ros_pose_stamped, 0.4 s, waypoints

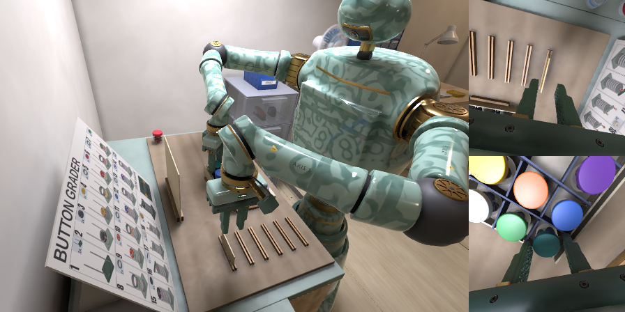R 435 -149 64, 0 0 -100, 76 65 0, 45. L 531 157 130, 0 0 -100, 100 -7 0, 26. Base. Camera 729 470 552, -42 -72 -55, -89 45 9
right_pose: {position: {x: 0.4351, y: -0.1492, z: 0.0638}, orientation: {x: 0.417, y: 0.909, z: 0.001, w: 0.001}}
right_gripper: {position: 0.0449}
left_pose: {position: {x: 0.5314, y: 0.1571, z: 0.1295}, orientation: {x: -0.732, y: -0.681, z: -0.001, w: 0.000}}
left_gripper: {position: 0.0257}
base: {forward: 0.0000, left: 0.0000, turn_left: 0.000}

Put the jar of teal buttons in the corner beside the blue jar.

right_pose: {position: {x: 0.4471, y: -0.1771, z: 0.0847}, orientation: {x: 0.417, y: 0.909, z: 0.003, w: -0.006}}
left_pose: {position: {x: 0.5305, y: 0.1561, z: 0.1296}, orientation: {x: -0.730, y: -0.683, z: -0.001, w: 0.001}}
